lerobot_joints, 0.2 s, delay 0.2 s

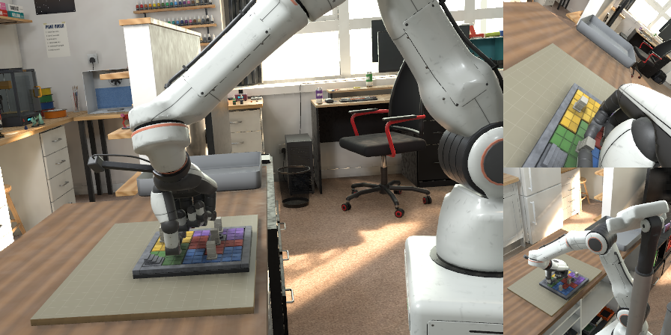R joints -18 23 106 -65 76 100, 604 30 36, 2 -3 -100, 19 -98 3, 5, tips 24 46 154, 26 82 157, 9 62 97, -14 58 87, -30 54 77. Torso joints 416. Camera 209 899 389, 26 -94 -21, -97 -25 -7
{"j1.pos": -18.3, "j2.pos": 22.6, "j3.pos": 105.9, "j4.pos": -64.9, "j5.pos": 75.9, "j6.pos": 100.4, "grip.pos": 3, "thumb_x.pos": 24.2, "thumb_y.pos": 46.0, "thumb_z.pos": 154.0, "index_x.pos": 26.0, "index_y.pos": 81.9, "index_z.pos": 156.8, "middle_x.pos": 9.2, "middle_y.pos": 61.6, "middle_z.pos": 96.6, "ring_x.pos": -13.9, "ring_y.pos": 57.9, "ring_z.pos": 87.1, "little_x.pos": -29.6, "little_y.pos": 54.3, "little_z.pos": 77.4, "t1.pos": 416.0}

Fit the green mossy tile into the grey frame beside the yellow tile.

{"j1.pos": -18.4, "j2.pos": 19.0, "j3.pos": 104.7, "j4.pos": -65.0, "j5.pos": 79.9, "j6.pos": 95.1, "grip.pos": 24, "thumb_x.pos": 19.2, "thumb_y.pos": 26.4, "thumb_z.pos": 166.1, "index_x.pos": 21.9, "index_y.pos": 104.9, "index_z.pos": 163.8, "middle_x.pos": 9.2, "middle_y.pos": 61.6, "middle_z.pos": 103.9, "ring_x.pos": -13.8, "ring_y.pos": 57.9, "ring_z.pos": 91.4, "little_x.pos": -30.1, "little_y.pos": 55.1, "little_z.pos": 83.0, "t1.pos": 416.1}
